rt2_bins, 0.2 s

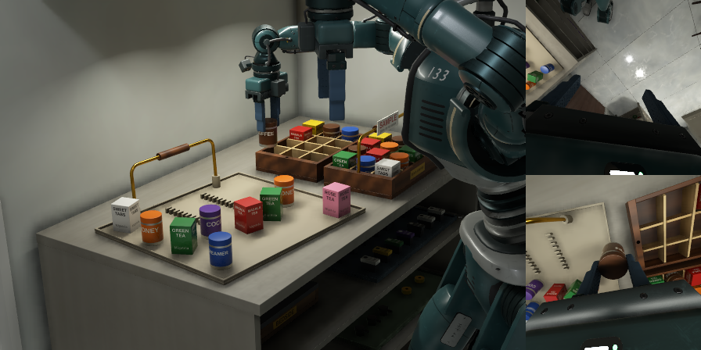R 373 -556 155, 0 1 -100, -67 -74 0, 44. L 334 269 437, 0 0 -100, 0 100 0, 110. Base. Camera 505 1489 776, -5 -94 -35, -100 7 -3

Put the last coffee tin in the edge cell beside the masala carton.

0 113 92 129 128 128 131 175 128 128 128 128 128 128 0 128 128 128
